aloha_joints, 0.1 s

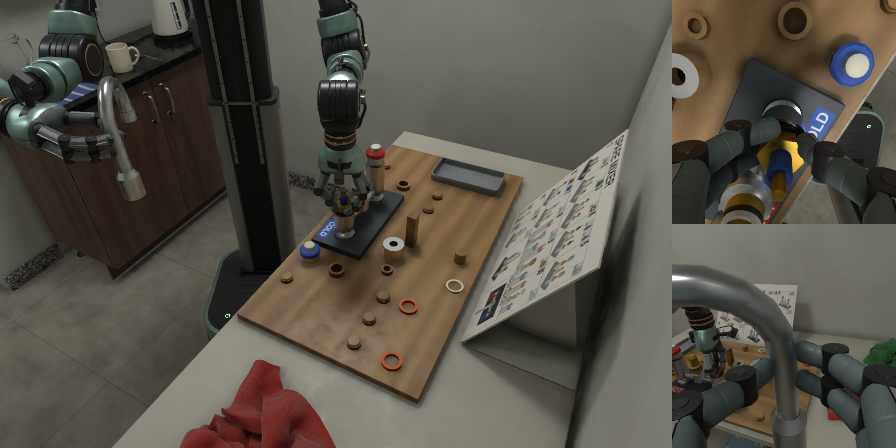R joints 30 3 74 81 -85 14, 606 -31 367, 14 97 -17, 99 -15 0, 13, tips 0 -15 144, 12 15 145, -12 15 145. L joints 4 13 97 13 -100 88, 444 311 116, 1 1 -100, -7 -100 -1, 15, tips 0 16 144, 12 -11 144, -12 -21 146. Torso joints 930. Base. Camera 1230 341 717, -77 -4 -64, -3 100 -3
[0.068, 0.232, 1.701, 0.229, -1.748, 1.531, 0.12, 0.000, 0.016, 0.144, 0.012, -0.011, 0.144, -0.012, -0.021, 0.146, 0.515, 0.052, 1.291, 1.417, -1.485, 0.251, 0.10, 0.000, -0.015, 0.144, 0.012, 0.015, 0.145, -0.012, 0.015, 0.145, 0.930, 0.000, 0.000, 0.000]

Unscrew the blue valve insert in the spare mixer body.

[0.062, 0.243, 1.708, 0.245, -1.759, 2.037, 0.00, 0.000, -0.017, 0.123, 0.012, 0.005, 0.137, -0.012, 0.014, 0.129, 0.511, 0.053, 1.299, 1.419, -1.486, 0.256, 0.00, 0.000, 0.016, 0.125, 0.012, -0.015, 0.129, -0.012, -0.014, 0.130, 0.930, 0.000, 0.000, 0.000]
